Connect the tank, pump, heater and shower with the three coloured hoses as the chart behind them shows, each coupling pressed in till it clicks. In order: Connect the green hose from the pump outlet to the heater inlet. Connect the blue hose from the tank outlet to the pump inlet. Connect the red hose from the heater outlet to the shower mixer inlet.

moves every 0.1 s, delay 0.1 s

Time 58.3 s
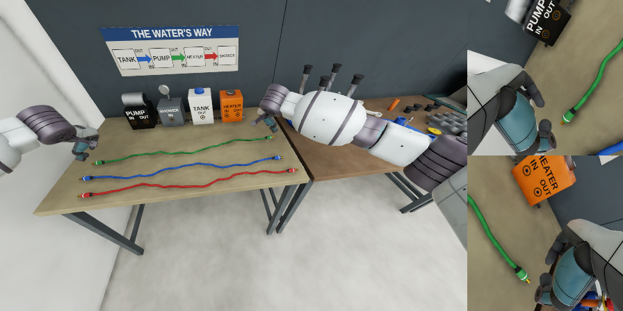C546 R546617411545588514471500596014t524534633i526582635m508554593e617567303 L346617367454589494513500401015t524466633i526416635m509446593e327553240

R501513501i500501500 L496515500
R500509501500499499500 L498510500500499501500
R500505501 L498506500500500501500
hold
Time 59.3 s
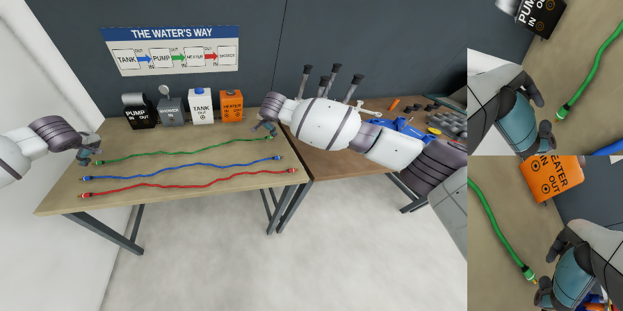C546 R546622411546588515470500595016t524532633i526584635m508554593e616569303 L344622368452588494513500401015t524467633i525416635m509446593e327556241

R503519501500507500500 L506515503500496500500
R502525501500508499500e491510503 L506521502500495501500
R501525501500506499500e493509502 L504522501
R500519500t500502500i500499500e496507500 L501518501t500498500i500502500
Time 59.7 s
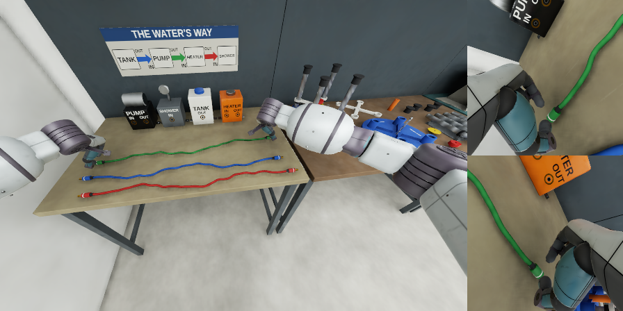C546 R548629411547587511478500598016t524532633i526584635m508554593e614572304 L347627368453588491518500402015t524467633i525416635m509446593e329563243

R500512499t500505500i500495500 L500511500t500495500i501505500
R500506499 L500506499
Li501505500
Ri500496501 Li500505500
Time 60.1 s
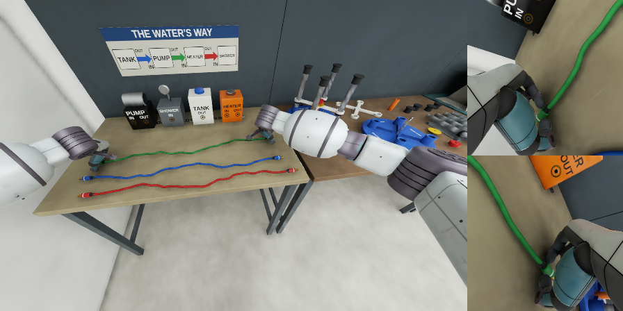C546 R548634412548587510480500598010t524537633i526580635m508554593e612575304 L347632369452587491519500402009t524463633i526421635m509446593e330566244

Ri500496501 Lt500499500
Rt500501500 Lt500499500i501504500
Rt500502500i500496501 Lt500497500i501504501
Rt500503500i500495501 Lt500496500
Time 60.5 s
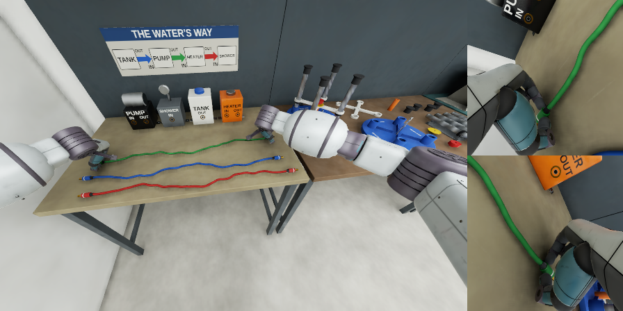C546 R548634412548587510480499598008t524538633i526577635m508554593e612574304 L347632369452587491519501402006t524461633i527424635m509446593e330566244

Rt500504500 Lt500496498i500504498
R501504500t500504500i500495500 Lt502485492i502514492m500500497
R501502500t501504498i501495498m500500499 L500500500t504475485i505523484m500501496
R501497500t502516491i503485491m500500497 L500494500t504473484i506525483
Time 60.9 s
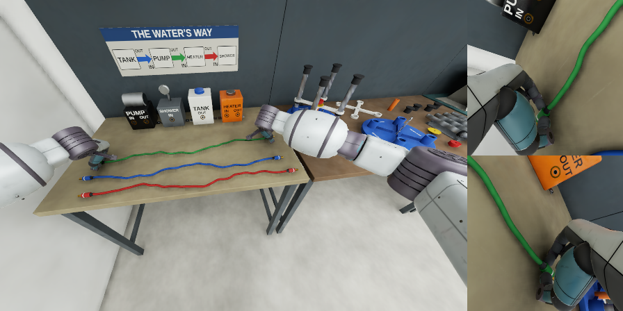C546 R548633412548587510480499598003t524540634i527574636m508554593e612574304 L347633369452587491519501402003t524459633i527426634m509446591e330566244

R501489501t504526484i505476484m500499496 L500486502i506526484m500500496
R500480503t504526484i506475483m500500496 L500480504t503476487i505523487m500500496
R499479504t504524487i505476486m500500496 L499479505500499500500t503480490i504520489m500500496e500495505
R499482505t503520489i504480488m500500496 L499482506t502484492i503516491m500500496
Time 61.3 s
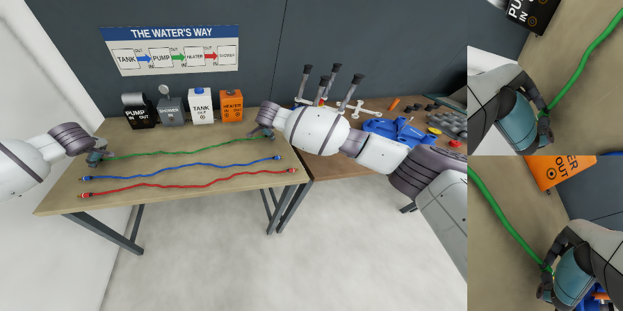C546 R548628412548587510480500598002t524542633i527574635m509554589e612572305 L347626369452587491519500402002t524459633i527427635m509446586e329564245

R499487505t502517492i503483491m500500496 L499488506t502487493i502513492m500500496
R500492504t502514493i503486492m500500496 L500493504m500500496
R500497501m500500496 L500496502
Li503513493m500499497
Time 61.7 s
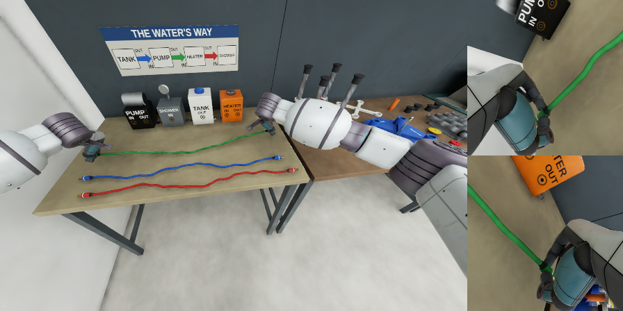C546 R548623414548587510480500598002t523542633i527573636m509554584e612570306 L347622371452587490520500402002t524459633i527427635m509446581e330564246

Rm500500496
hold
hold
Rt503513494m500502499
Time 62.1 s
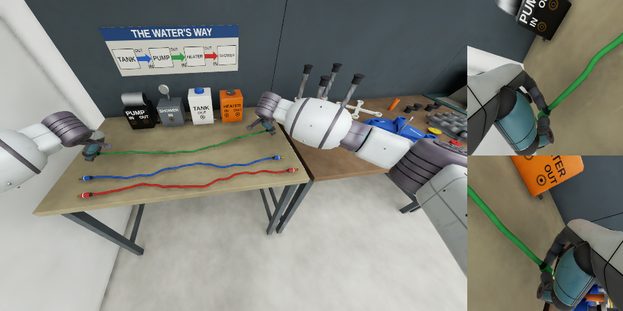C546 R547623414548587510480500598002t523542633i527573636m509554580e612570306 L347621371452587490520500402002t524459633i528427635m509445579e330564246

R500499501500499500500 L500499501500501500500
R499497503500498500500 L500498503500503500500
R496494505501495500500e502492501 L501495507500505500500
R493490508501492500500e501491502 L502492512500509500500
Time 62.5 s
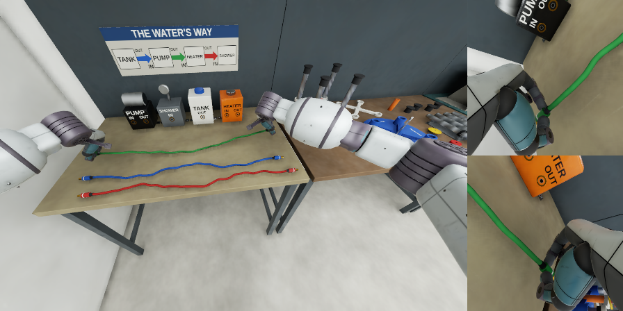C546 R547623414548587510479500598003t524542633i527573636m509556579e612570306 L347621372452587491518500402002t523459633i528427635m509445579e330564246

R490487510501489500500t503515493i503485491 L503489516501512500500
R486485511501486500500i503484491 L504487519501516500500t504486494i502515492m500499499
R482485510501484500500t503516492i502483490 L506487521501518501500t504483492i502517489
R480486509501483500500t503519490i501481488 L508488521501518501500t505480490i503520487
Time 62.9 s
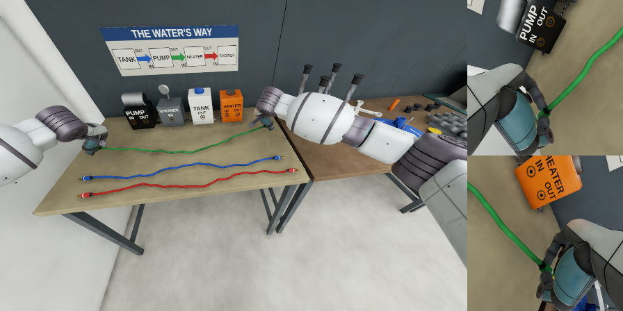C546 R542617419546587520461499592002t524542633i530573636m509556579e612566307 L348616380450587501498501400002t524459633i529427636m509445579e330563247

R480488508501483499500t504522488i502478486 L510490519501518500500t504477488i501522485
R480490508501483499500t505525486i506476484 L510490518501519500500t505475487i501524483
R480491506501483500500t505528483i506474481e499492503 L510492517502519501500t506472483i505527480
R480493505501482500500t505529482i506473480e500492502 L511493517502519500500
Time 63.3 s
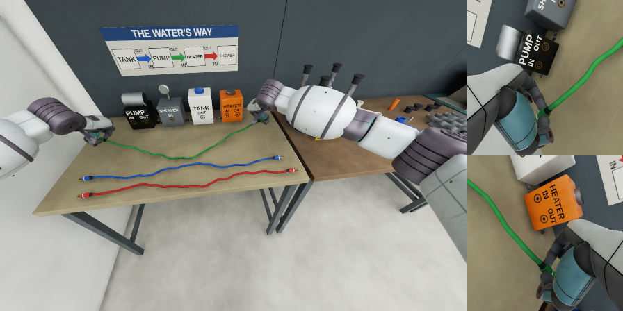C546 R534613423542586531442499582003t524541633i527573636m509556579e611564308 L352612387451586514475501403002t523458633i528427636m509444578e330563248

R480493505501482500500e499493502 L511494517501519500500t506473484
R479494505501483500500t505527484e497495503 L512494517501519500500
R479496504501483500500e497494503 L513496516501518501500
R479497504501482500500e495495504 L514496515501518501500
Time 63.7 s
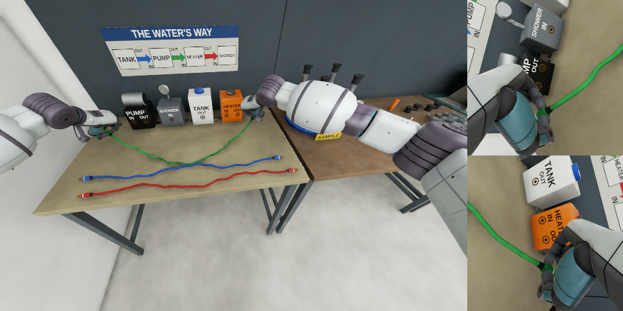C546 R525609426533585541424498565001t523543632i527573635m509556579e610561309 L357609395455585528450502414001t525457632i527427635m509444578e331564251

R479495505501482500500 L514495515501519500500
R479496504501483500500 L514496515500519500500
R479497504501483500500 L514497516501519501500
R479498505501483500500 L514498516501518501500
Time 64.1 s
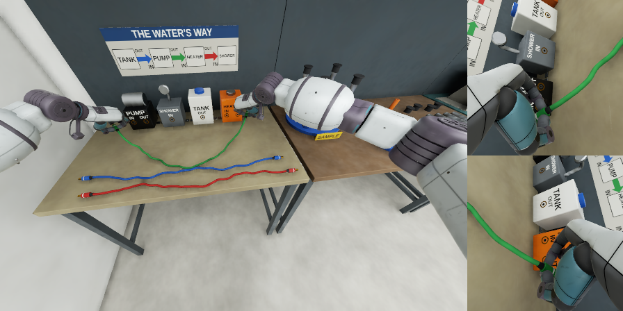C546 R516608428522584550410498543001t523543632i527573635m509556579e607559311 L363608402464584540428502430001t525457632i527427635m509444578e333566255

R478498506501483500500 L515498516501518501500
R478498506501483499500 L516498517500519501500
R476498507501482499500 L516498518501519501500
R476499508501482499500 L517499518501518500500e515509527
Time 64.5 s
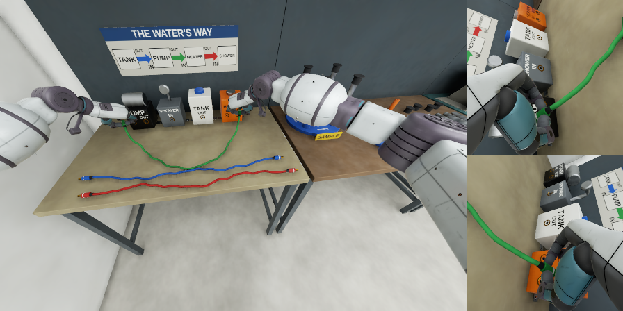C546 R505607431508583556401499516001t523543632i527573635m509556579e599559316 L371607410476583550411501455001t525457632i527427635m509444578e339573266

R476499508501484500500 L516499518500517501500e517509528
R478499509501486500500 L515498519500516501500e519509529
R480499509501488499500 L515499518501514501500e519508528
R483500509500491499500 L513499516501511501500e517505524
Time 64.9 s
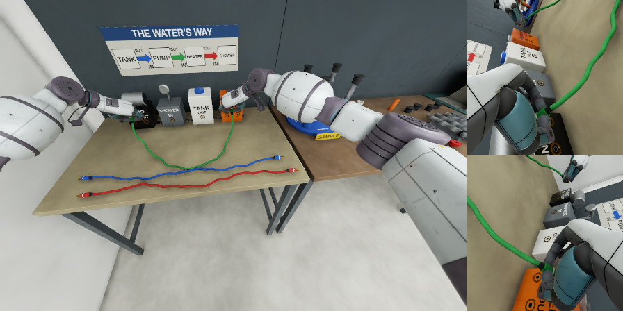C546 R496606434497582557400499496001t523543632i527573635m509556579e591561319 L377606417487582555403501476001t525457632i527427635m509444578e345576275

R485499507500495500500 L510500513500507501500e514503519
R490500506500498500500 L506500510t504474486i506526481e510501515
R494500504t506524487i505475482m500500499 L505500507t503478489i505523484m500499499e506501508
Rt506520490i505478485m500501497 L502499503t503482492i505520487m500499497e502499503
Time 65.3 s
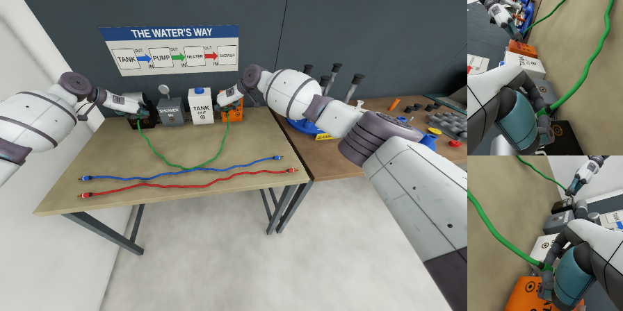C546 R490606437492582556401499487001t523543632i527573635m509556579e582562321 L382606423492582557401500487001t525457632i527427635m509444578e351577283

Rt505517493i504481488 Lt502486494i503517489
Rt504513495i503484491 Lt502489496i503513492m500500499
Rt503511496i503486492 Lm500500501
Rm500499501 Li496513491m500501502
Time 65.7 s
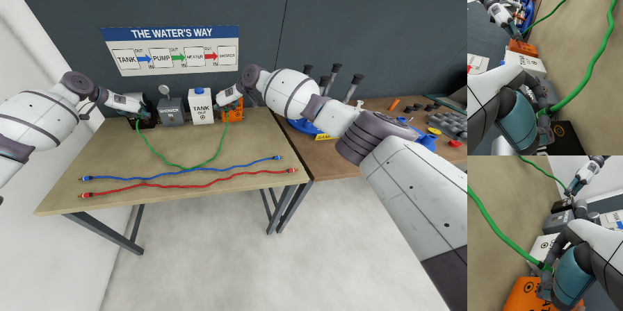C546 R489606438492582557401500487002t525542633i528573636m509557576e581562322 L382606424492582557401500486002t524458633i532428635m509443576e352577284

hold
L500500500
Rm500500502
hold
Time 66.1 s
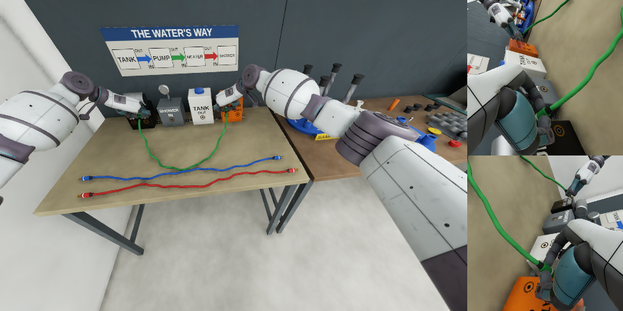C546 R489606438492582557401500487002t526541633i527573635m509556577e581562322 L382606424492582557401500486003t525459633i527427635m509444577e352577284

hold
R500503501499500500500 L499503501499499499500
R501507502497500499500 L498507501497498499500
R503514503493500499500 L497513501493497499500
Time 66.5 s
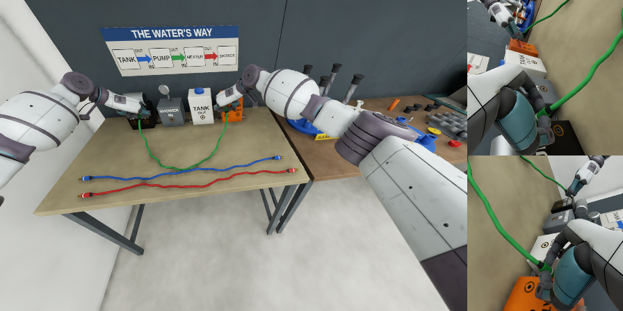C546 R489607438492583556401500487002t526541633i527573635m509556578e581562322 L382607424492583556401500486003t525459633i527427635m509444577e352577284

R505519504490500498500 L495517502490495498500
R506523505488500498500 L494519503489494497500
R506524505488500498500t502516493i503484490 L493520503488493498500
R504521505490500498500t501514494i502485491 L494518503490494498500
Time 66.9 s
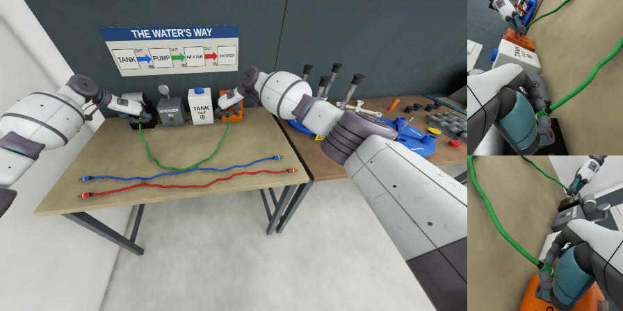C546 R492617439494591541401499487002t526542633i528573635m509556578e569563324 L380616424491591541403501477003t525459633i527427635m509444577e357578290

R503517506493500498500t502517492i503482489 L495515504493496499500t503486494i503514491m500500501
R501511505t502520490i503479486 L498511504
R499507503t503523488i505477485 L500506505
Rt502520490i504480487m500500499 Lt502488495i503513492
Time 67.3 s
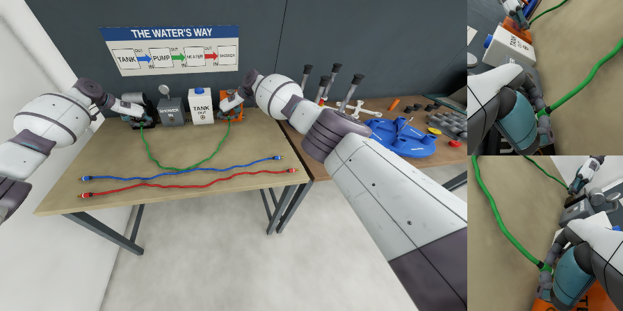C546 R492623441495593535401500486002t526542633i527573635m509556578e559563326 L379621426491593535403500474002t525459633i527427635m509444578e360578294

R500500501t502516493i504484490m500500498
Rt501512495i502486492m500500499
Ri499486491
Ri494486491m500500501
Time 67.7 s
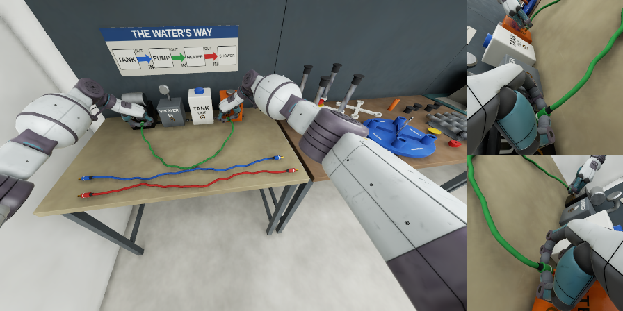C546 R492623441495593536401500487001t524542633i533572635m509556577e558563326 L379621426491593535403500474003t525459633i528427635m509444578e360578294

R500500500
Rt503513495i502486492
hold
R499500500 L502502501
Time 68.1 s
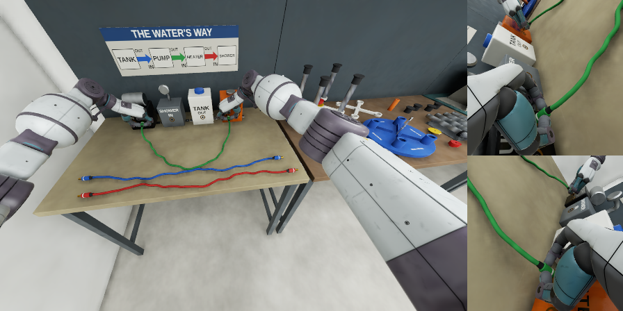C546 R492623441495593536401500487002t525541633i527572635m509556578e558563326 L379621426491593535403500474003t525459633i528427635m509444578e360578294

R498502501 L506505503
R498503502 L507506504
R497504503 L505505505
R496503504 L502503505
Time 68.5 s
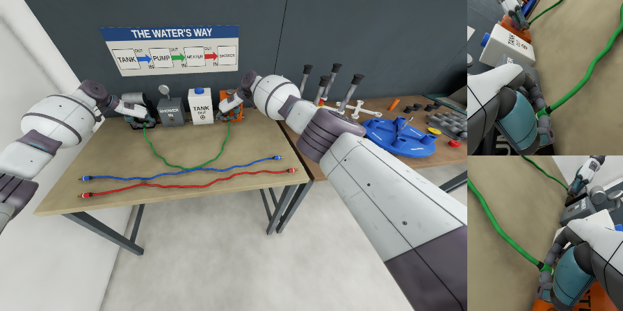C546 R491624442495593536401500487003t525541633i527572635m509556578e555563326 L381623427491593535403500474003t525459633i528427635m509444578e362579295

R496502504 L501502504
R497502504 L500502504
R498501505 L500501505
R500498505502500500500 L499498504501501500500
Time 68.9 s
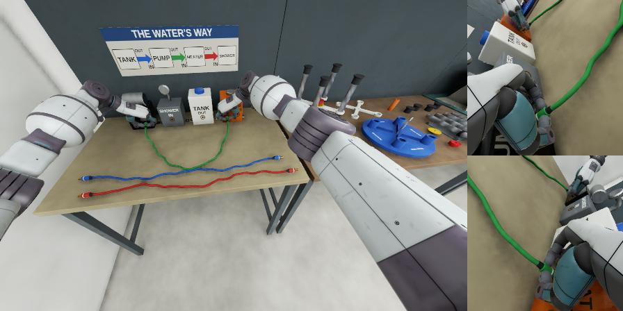C546 R490625444495593536401500486003t526541633i527572635m509556578e551562326 L381624429491593535403500474003t526459633i528427635m509444578e363579297

R500495504504499501500 L498496503504504501500
R501495503507498501500t501515494i503485491 L497495503507507502500t501485494i502516490
R501495503509497501500t501518492i504482489m500500501e528506498 L497495503509509502500t502482492i503519488
R501496504509497502500t500521489i504480487e524505498 L497496504509509501500t502479490i504521486
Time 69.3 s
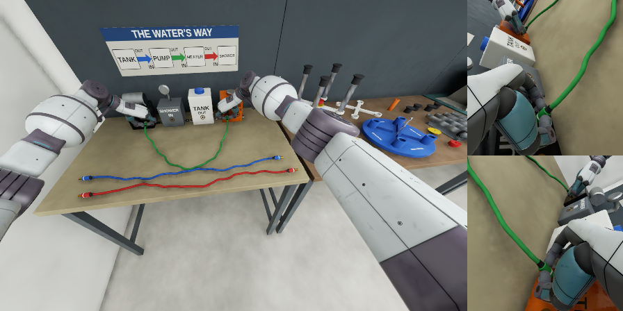C546 R490623445493590543401501484003t527541634i527573635m509556578e556563326 L381622430492590543402500483003t528459633i527427635m509444578e363580296

R501496505508498502500t500524487i505477484 L497497504508508501500t501476487i505523484
R501496505507499502500t501526484i506475482 L497497504507506501500t500473485i506526482
R500496504504499501500t500529482i505473479 Lt499472484i506527481
Li506527480
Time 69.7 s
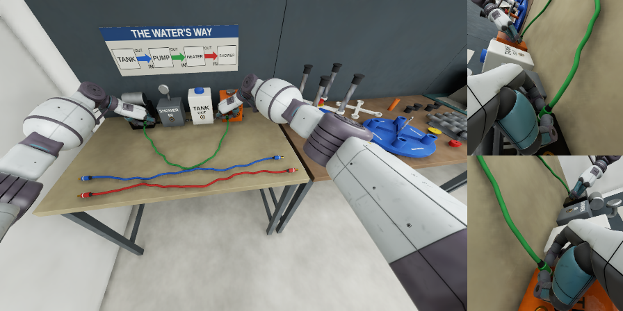C546 R490623446491586550402500482003t528541634i527573635m509556579e562565325 L380622431495586551400500491002t529458634i527427635m509444578e363581295

Ri506473480
R500496501
Rt500516492i503485491 Lt499485493i503515492
R501497500501501501500t501500500i500499500 L499498500501499500500t500499500i500501500
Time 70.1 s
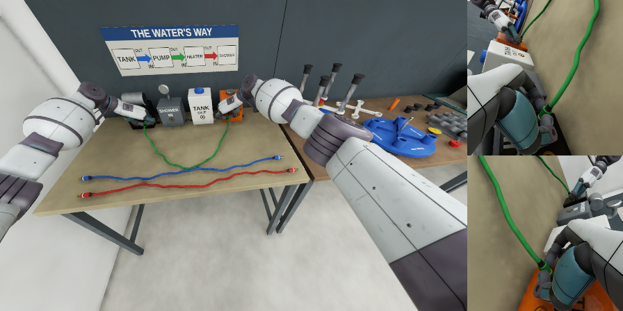C546 R490623446491586550402500481003t528541634i527573635m509556579e562565325 L380622431496586551400500491002t529458634i527427635m509444578e363581295

R500498498502501501500t500499500i499500500 L500499499t500501500i499500500e495498495
R500500497502501500500i498501500 L500500498502498500500t500501500i499499500
R501503496502502500500t500499499i499501499 L500502496503497500500t500501499
R501504493503504500500i500501499 L501504493503497500500t500501499i500499499
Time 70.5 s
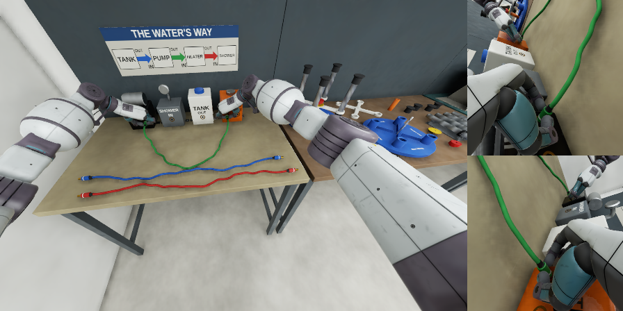C546 R490622445491585553401500484005t528539635i528574636m509556579e566567324 L380622431494584553401500488005t529461634i527426635m509444578e360581292

R502505489504504501500t500496499i499504499 L501505489503497501500t501503499i500497499
R502504487504503501500i500504500 L502504487503497501500
R502503489502502501500t497512495i501491496m500498512 L501502489503497500500t496490496i501508497m500502513
R501500493t499524489i504479490m500498509 L501501494t497480492i503517493m500502510
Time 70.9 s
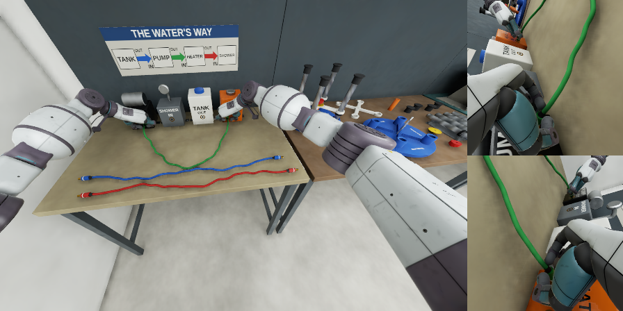C546 R491624441494582557401500489007t528538633i527576635m509555581e577570321 L381623426490582556401500484006t529462633i527424634m509445581e355583284

R501501497t496501500i499500501m500499512 L500501498t499472486i505524487m500500504
Rt498498501i500500501 Lt497502501i499499502m500499505
R500501500t500510496i502490496m500500501 L500500500500501500500t499492497i501509497m500500503
R500499502500499500500t503523488i505478487m500500496 L500499501t501481490i504518490m500501500
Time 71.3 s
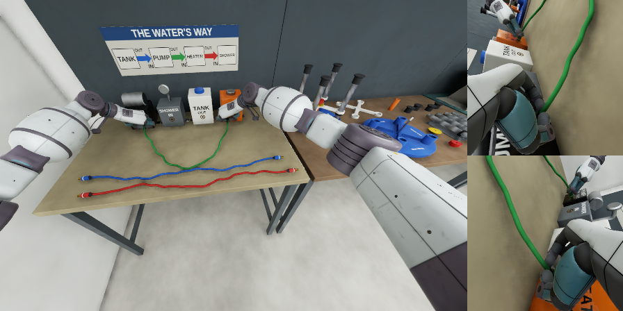C546 R491624440494582557401500489000t525543632i527572634m509554592e578570321 L381623426491582557401500484000t526455632i527430633m509446589e354584283

R499500503500498500500t504527484i506475483 L499500504500502500500t503473484i506525484m500500496
R499500505500497500500t503526484i505475483m500500496 L499500506500503500500
R499500507500496500500t503525485i505476485m500500496 L499499507500504500500t502474484m500500496
R499500508500496500500m500500496 L499499509500504500500t502474485m500500496
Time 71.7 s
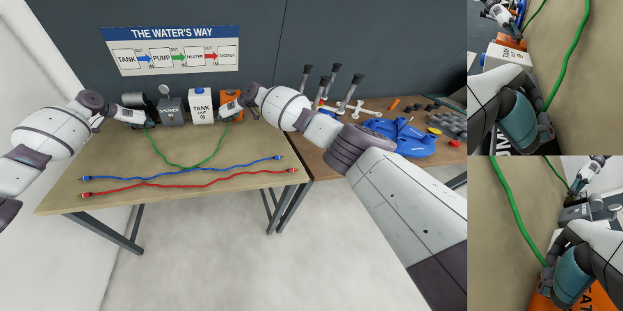C546 R491624442491582557401500484000t526548630i528568632m509554586e574570322 L381623427493582557401500488000t527454631i528430633m509446586e356584286

R499501510500496500500m500500496 L498500511500504500500m500500496
R498501512500496500500m500500496 L498502512500504500500m500500496
R497501513500496500500m500500496 L497502514500503500500m500500497
R496501515500496500500m500501497 L497502516500503500500m500499497
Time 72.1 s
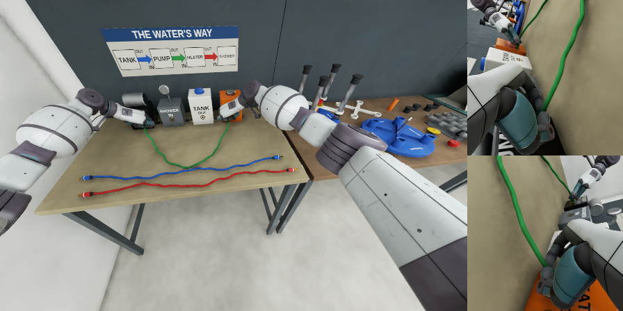C546 R491624444488582556402500480000t527548630i528567632m509554582e571571323 L380623429496582557400500494000t527453630i528430632m509446581e358584290

R497502514500496500500m500501498 L498502516500504500500
R497501517500495500500t502524487 L499501516500504500500m500498498
R496501518m500501499 L499500518499503500500i505524486m500499499
hold
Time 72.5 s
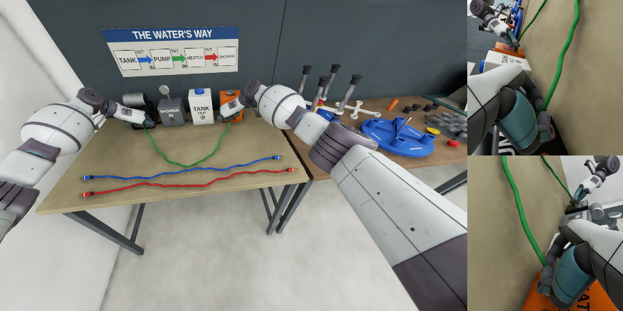C545 R490624446485582556403500474000t528549628i528567631m509555579e565571325 L380623431499582558400500499000t527453629i528431632m509444578e361583295

R497501514500501499500 L500500514500498500500
R498501507499505499500i504478488 L501501507500494499500
R499501502499507500500e515494499 L502501502499492499500
R499501497499507500500 L502501497499492500500
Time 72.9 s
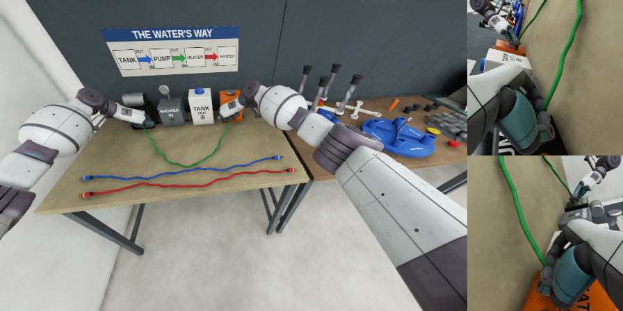C546 R491624444489581557402500481000t527549630i528567632m509556579e572570323 L380623429496581558400500493000t527453630i528430633m509444578e358584289

R500501497499505500500t501520489i504480489m500500501 L502501498499494500500t501478488i504521488m500500501
R500501502t499507496i501494496m500499506 L501501503t499491496i501508496m500501506
R499501504t498490501i499510501m500500507 L501500506t498508501i499492500m500502512
R499500504t498484502i498516502m500498510 Lt497514503i498486502m500500510
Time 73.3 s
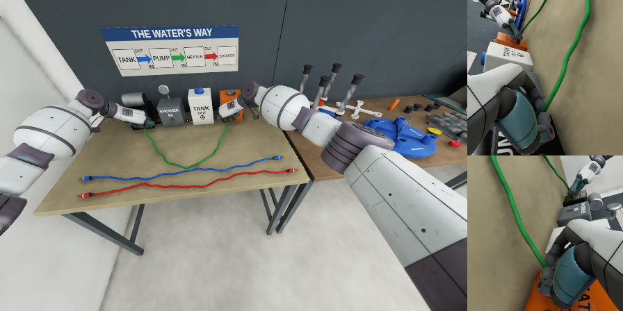C546 R490624443492582557401500485000t526547630i528569632m509555583e574569322 L380623428493582557401500488000t527455631i527430633m509445584e357584287

R500499503t497483503i497518503m500499508 L500500504500499500500t497515503i498484503m500499508
R500499502t498488503i498511502m500500506 L500500502t498511502i498490502m500500504
R501493498t499497501i499503501m500500504 L500493498t500503500i500498500
R500484495t500501500i500499500 L501484495t500499500i500501500
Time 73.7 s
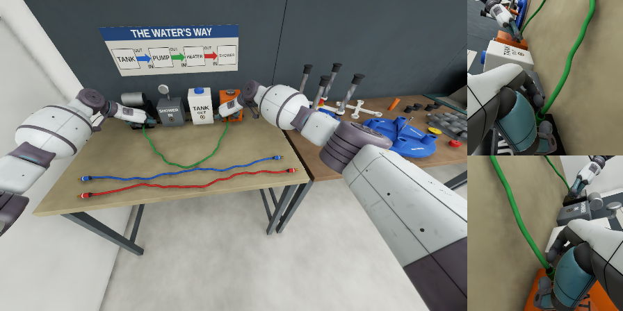C546 R490623443491582557401500485019t524530634i525586635m509555592e574569322 L380622428493582557401500487019t524469634i525415635m509445592e357583287

R501475493500501500500 L502476493
R500470492 L503471493e490487495
R499471493 L503471493
R498476493 L504475494
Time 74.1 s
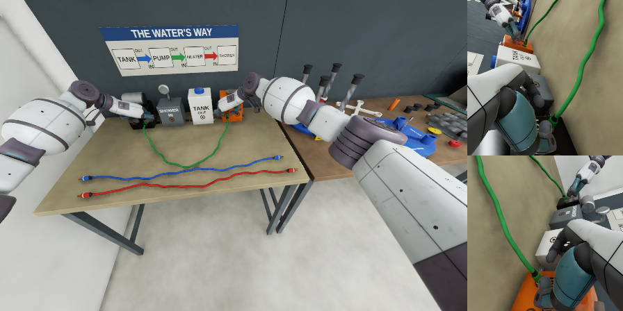C546 R491613441492582557401500486017t524532633i525584635m509554593e578565322 L381613426492582557401500487016t524468634i525416635m509446593e354581285

R497482494500500500500 L504483496
R499488497 L503488498500499500500
R499494498 L502493499
hold
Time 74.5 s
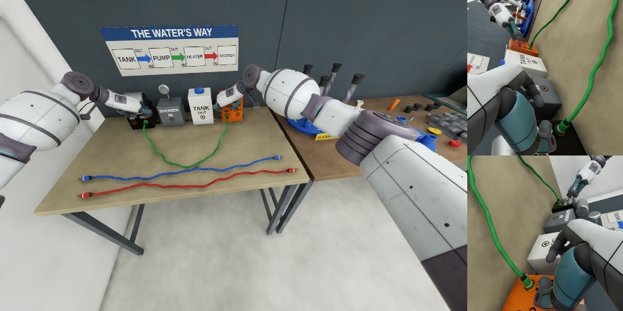C546 R490606438492582557401500486017t524532633i525584635m509554593e581561322 L383606424491582557401500486016t524467634i525416635m509446593e352577284

hold
hold
R503500497500502500500e507496499 L499499496500499499500
R507499492500504500500e516494497 L497499490500496499500
R513497485500507501500 L493498481499492500500
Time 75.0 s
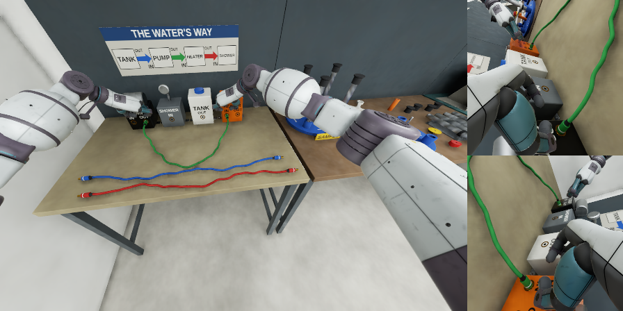C546 R491607437494582557401500488017t524532633i525584635m509554593e585560321 L382605423492582557401501484016t524467634i525416635m509446593e350577282

R517497478499511501500 L490499474499489500500
R522498473499515501500 L487498468500486499500
R524499471499517501500 L486500465500483499500
R525500471499518501500 L485500465499482499500
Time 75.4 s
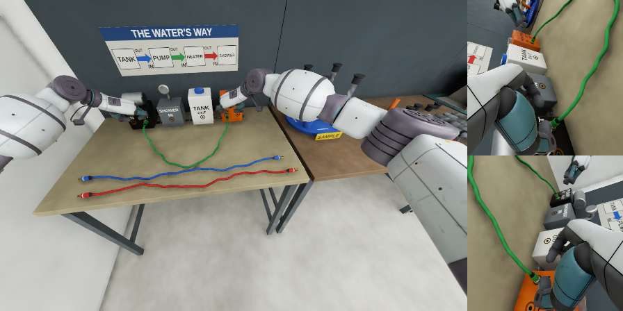C546 R499606428503582557400499506017t524532633i525584635m509554593e601556315 L377605412482582554406501467016t524467634i525416635m509446593e340573266

R525500472498518501500 L485501466499482498500
R524502473498519501500e528495485 L485502468499481498500
R524502475498519501500t500501500e525498485 L485503469499481499500
R523501476498519501500 L486502470499481499500
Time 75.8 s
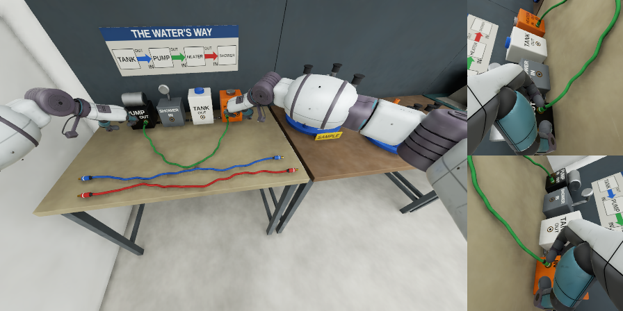C546 R508606418515583554404499529017t524532633i525584635m509554593e611554310 L371605399471583547416502446016t524467634i525416635m509446593e333565254

R523503476498519501500 L486502470499481498500
R523504476499519501500 L486503470499481498500
R523503477499519501500 L486503471499481499500
R523503477498520501500 L486503471499481499500
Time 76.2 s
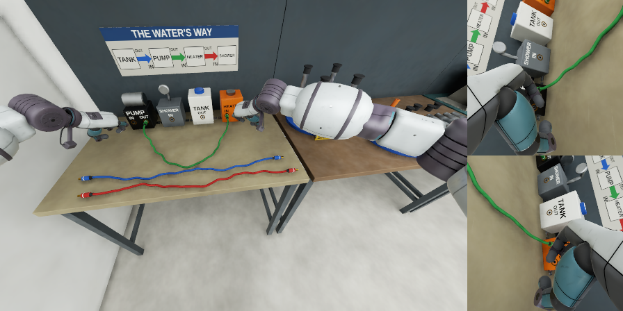C546 R518607407527584546416497554016t524533633i525584635m509554593e619557304 L365606386461584537434503425016t524467634i525416635m509446593e327553243

R523504477498520500500e509505492 L485504471499481499500
R523505477498519500500e509503492 L485505471499481499500
R523506476498519500500e508502493 L485506470499481499500
R524507476498519500500 L485506470499481499500
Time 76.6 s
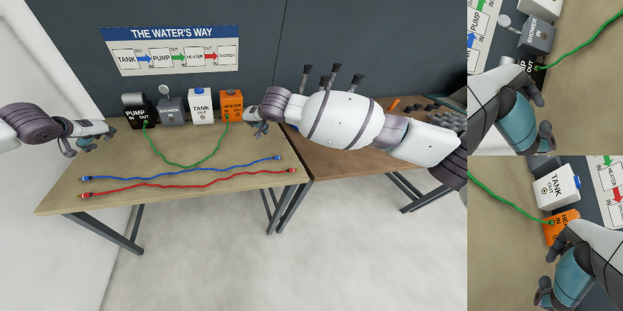C546 R530609395538586534437497577016t524533633i525584635m509554593e625560299 L358608372453585523460503408016t524467634i525416635m509446593e325538234

R524507476499519500500 L485508469498481499500
R525508476499520500500 L484508469498480499500
R526511475498519500500 L484511469498481499500
R524514475497518500500e507506492 L484512470499482499500
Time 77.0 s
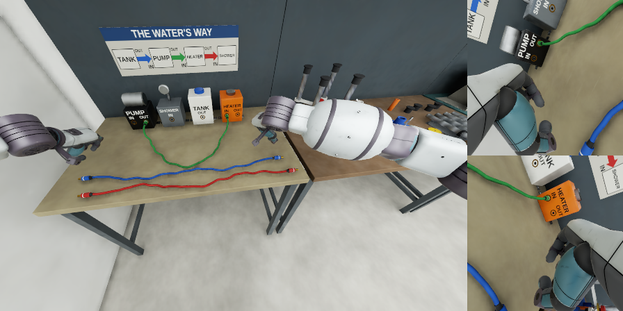C546 R541612384545587522461497592016t524533633i525584635m509554593e629563295 L351612359451587508487502401016t524467634i525416635m509446593e324528230

R522514478498516500500e506505493 L486514472499484499500e500492493
R518516482498513500500e504506494 L489515478499487500500e500498496
R513517487498510500500 L492516484499490500500e500502500
R507514493499507499500 L495514491499493500500
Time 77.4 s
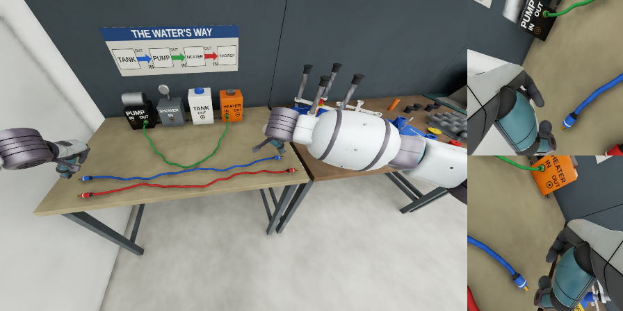C546 R549618375547588510481499598016t524533633i525584635m509554593e631566292 L345618348452587497508501400016t524467634i525416635m509446593e325526228

R503510497499505499500 L498510497499496500500
R501505499
R500502500 L500502500500499500500
L500500499
